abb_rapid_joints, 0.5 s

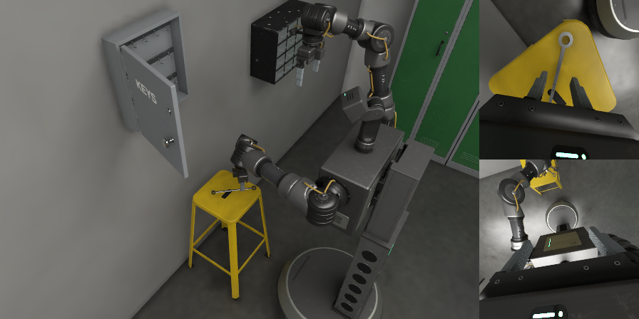R joints 166 4 -124 69 43 111 -84, 315 -27 1403, 0 0 -100, 0 -100 0, 110. L joints 88 -10 -130 60 -54 17 -150, 573 14 692, 0 0 -100, -70 71 0, 45. Torso joints 644. Camera -174 1053 2110, 42 -58 -70, -81 -59 0
T_ROB_R: MoveAbsJ [165.7,4.2,-123.9,69.5,42.6,111.0,-84.4], vmax, fine, tool0;
T_ROB_R: g_MoveTo 110.0;
T_ROB_L: MoveAbsJ [88.1,-9.7,-129.9,60.1,-53.6,16.6,-149.6], vmax, fine, tool0;
T_ROB_L: g_MoveTo 44.6;
Set_torso [644.3];

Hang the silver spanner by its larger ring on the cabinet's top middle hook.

T_ROB_L: MoveAbsJ [86.7,-10.5,-130.4,58.9,-53.0,16.1,-149.5], vmax, fine, tool0;
